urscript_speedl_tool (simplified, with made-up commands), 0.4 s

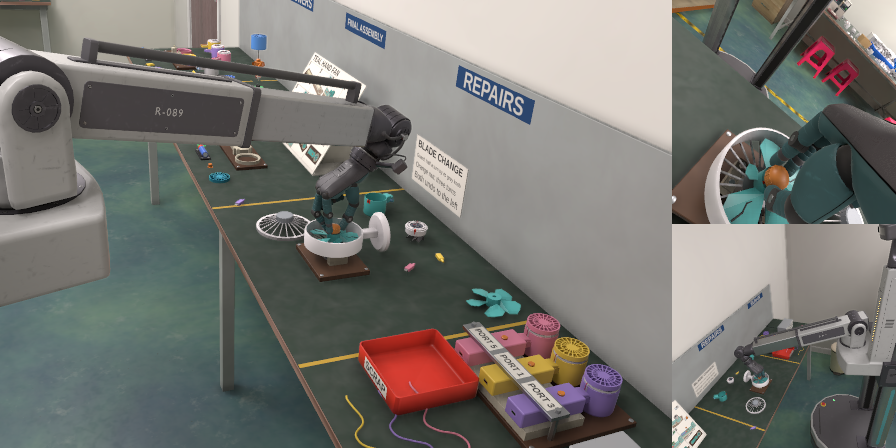R 41 627 1271, 0 100 0, -92 0 -39, 17, tips 15 31 122, 24 62 123, 6 63 123, -8 29 65, -17 31 56. Base. Camera 712, 3 44 90, 100 -7 0

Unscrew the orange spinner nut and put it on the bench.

speedl(in_tool([-0.001, 0.001, -0.001, 0.00, 0.00, 0.55]), a=5)
rq_move(198)
set_thumb([0.000, -0.012, 0.002])
set_index([-0.001, 0.008, 0.001])
set_middle([0.000, 0.010, 0.002])
set_ring([0.000, 0.000, 0.000])
set_little([-0.001, 0.000, -0.002])
set_base([0.000, 0.000, 0.000])
